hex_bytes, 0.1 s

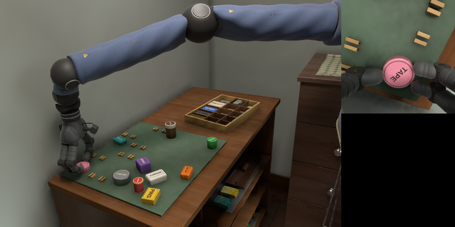R -344 568 895, 1 100 0, -26 0 -97, 40, tips 0 -33 159, 15 30 160, -15 30 161. Camera 597, -3 40 91, 100 7 0

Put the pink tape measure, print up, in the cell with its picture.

80B7F3797800800800D56800800800800800800800800800
